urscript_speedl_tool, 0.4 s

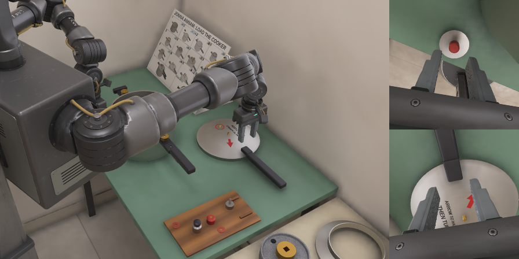R 212 899 1104, 0 100 0, -83 1 -55, 42. L -322 914 1163, 0 100 0, 71 0 -70, 34. Base. Camera 988, 2 62 78, 100 -3 0

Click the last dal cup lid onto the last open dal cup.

speedl(in_tool([0.000, 0.000, 0.000, 0.00, 0.00, 0.00]), a=5) # right
rq_move(157) # right
speedl(in_tool([-0.001, -0.001, 0.011, 0.00, 0.00, -0.02]), a=5) # left
rq_move(175) # left
set_base([0.000, 0.000, 0.000])
